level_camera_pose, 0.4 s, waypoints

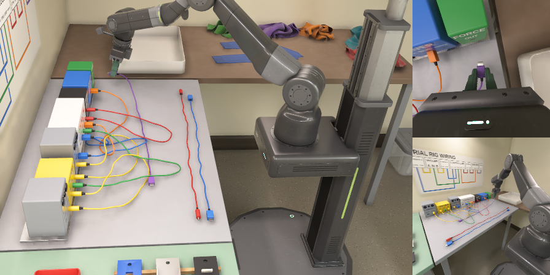R -307 824 1633, -26 96 2, 6 0 100, 17. Base. Camera 1689, 4 56 83, 100 -6 0
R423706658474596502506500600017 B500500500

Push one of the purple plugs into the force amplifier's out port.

R413710657474596497489500599000
